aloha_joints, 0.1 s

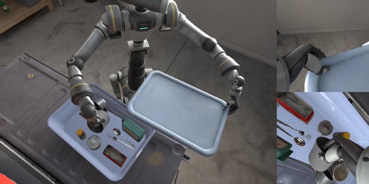R joints 64 52 -65 68 -102 93 -111, 543 -358 146, -41 54 -74, 38 -63 -67, 0, tips 15 36 103, 17 46 103, 5 42 103, -9 36 47, -18 35 42. L joints 53 52 -49 52 -90 48 -132, 663 433 150, 26 -73 -63, -70 -60 40, 24, tips 16 -19 105, 19 -58 106, 3 -54 107, -10 -47 102, -22 -46 91. Torso joints 362. Camera 981 -289 1132, -50 17 -85, 25 97 5
[0.930, 0.906, -0.854, 0.903, -1.563, 0.841, -2.306, 0.29, 0.016, -0.019, 0.105, 0.019, -0.058, 0.106, 0.003, -0.054, 0.107, -0.010, -0.047, 0.102, -0.022, -0.046, 0.091, 1.118, 0.899, -1.131, 1.180, -1.786, 1.615, -1.940, 0.00, 0.015, 0.036, 0.103, 0.017, 0.046, 0.103, 0.005, 0.042, 0.103, -0.009, 0.036, 0.047, -0.018, 0.035, 0.042, 0.362]

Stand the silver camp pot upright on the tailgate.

[0.930, 0.910, -0.858, 0.913, -1.573, 0.836, -2.311, 0.11, 0.010, -0.064, 0.082, 0.017, -0.025, 0.091, 0.004, -0.033, 0.095, -0.009, -0.042, 0.101, -0.023, -0.047, 0.091, 1.152, 0.951, -1.119, 1.256, -1.796, 1.630, -1.947, 0.00, 0.016, 0.066, 0.084, 0.017, 0.030, 0.095, 0.003, 0.021, 0.086, -0.009, 0.036, 0.047, -0.018, 0.035, 0.042, 0.362]
